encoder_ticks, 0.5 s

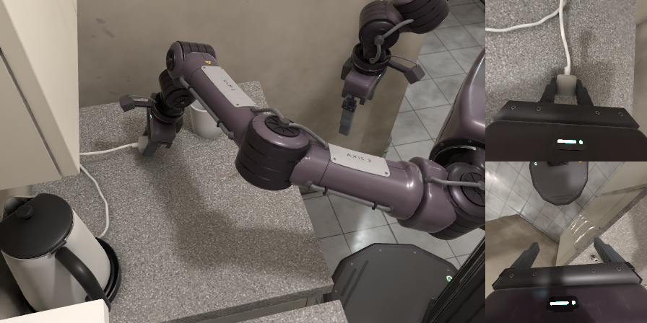R joints 146 11 -100 116 -63 49 -158, 305 37 157, 0 0 -100, 0 100 0, 110. L joints 110 28 -117 66 -68 0 -9, 697 267 35, 40 18 -90, 65 -75 14, 35. Torso joints 611. Camera 129 758 865, 34 -53 -78, -85 -53 0
3709,2171,910,3364,1336,2608,254,110,3298,2368,713,2804,1273,2045,1946,35,611

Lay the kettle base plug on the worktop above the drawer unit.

3709,2171,910,3365,1336,2608,255,110,3315,2346,717,2751,1252,2074,1915,1,611
